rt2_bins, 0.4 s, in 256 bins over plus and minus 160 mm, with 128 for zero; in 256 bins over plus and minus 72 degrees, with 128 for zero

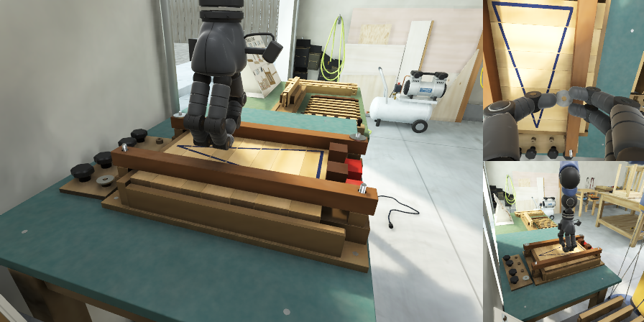R 676 -24 125, 1 0 -100, -26 97 0, 18, tips 0 -22 159, 15 17 160, -15 19 160. Base. Camera 416 316 310, 49 -74 -46, -83 -55 1

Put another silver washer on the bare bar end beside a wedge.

0 42 117 131 128 128 128 249 128 128 128 128 128 128 128 128 128 128 128 128
